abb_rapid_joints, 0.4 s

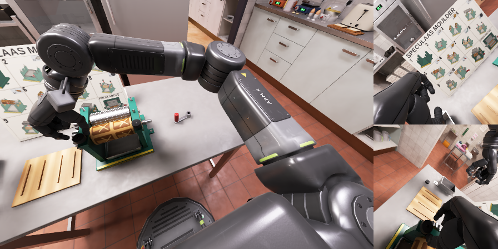R joints 105 7 -82 88 101 -63 -7, 426 158 959, 0 -1 -100, 2 100 -1, 19, tips 15 23 125, 15 71 125, 7 44 74, -10 40 66, -22 39 59. L joints 139 75 -112 97 95 -69 10, 514 418 1013, 0 0 -100, -98 19 0, 17, tips 17 -24 106, 17 -69 107, 6 -44 74, -10 -40 66, -21 -40 59. Torso joints 192. Base. Camera 142 -30 1266, 53 -29 -80, -40 -91 6
T_ROB_R: MoveAbsJ [105.3,6.6,-81.8,88.1,100.9,-62.6,-7.3], vmax, fine, tool0;
T_ROB_R: g_MoveTo 19.0;
T_ROB_R: Set_thumb [15.2,23.1,124.6];
T_ROB_R: Set_index [14.7,70.6,125.3];
T_ROB_R: Set_middle [6.6,43.6,74.0];
T_ROB_R: Set_ring [-10.2,40.4,65.8];
T_ROB_R: Set_little [-21.8,39.2,59.2];
T_ROB_L: MoveAbsJ [139.1,75.5,-112.2,96.6,95.4,-69.3,10.1], vmax, fine, tool0;
T_ROB_L: g_MoveTo 17.5;
T_ROB_L: Set_thumb [17.3,-24.0,106.2];
T_ROB_L: Set_index [17.2,-69.2,107.4];
T_ROB_L: Set_middle [6.2,-43.8,74.0];
T_ROB_L: Set_ring [-9.7,-40.4,65.9];
T_ROB_L: Set_little [-21.0,-39.5,59.2];
Set_torso [192.0];
Set_base [0.0,0.0,0.0];

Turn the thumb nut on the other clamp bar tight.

T_ROB_R: MoveAbsJ [105.2,10.9,-81.2,96.0,99.3,-62.4,-3.2], vmax, fine, tool0;
T_ROB_R: Set_thumb [16.3,23.9,124.6];
T_ROB_R: Set_index [15.3,70.8,125.4];
T_ROB_R: Set_middle [6.6,43.5,73.3];
T_ROB_R: Set_ring [-10.2,40.4,65.2];
T_ROB_R: Set_little [-21.6,39.3,59.3];
T_ROB_L: MoveAbsJ [139.1,75.5,-112.2,96.7,95.4,-69.4,10.2], vmax, fine, tool0;
T_ROB_L: g_MoveTo 17.6;
T_ROB_L: Set_thumb [17.2,-24.1,106.1];
T_ROB_L: Set_index [17.1,-69.1,107.3];
T_ROB_L: Set_middle [6.3,-44.0,74.1];
T_ROB_L: Set_ring [-9.7,-40.4,66.1];
T_ROB_L: Set_little [-21.5,-39.5,58.5];
Set_base [0.0,-0.1,0.0];
